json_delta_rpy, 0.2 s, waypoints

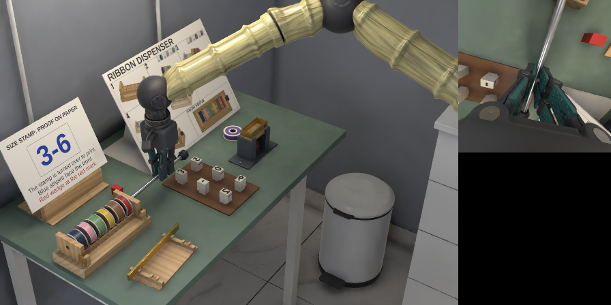R 882 -458 71, -3 -4 -100, 80 -60 0, 9. Camera 754 986 1153, -2 -81 -58, -100 3 0

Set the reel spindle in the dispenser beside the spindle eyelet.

{"arm": {"position": {"x": 30.6, "y": 42.0, "z": -2.6}, "rotation": {"roll": 0.3, "pitch": -0.4, "yaw": 0.1}, "grip": 0.00}}
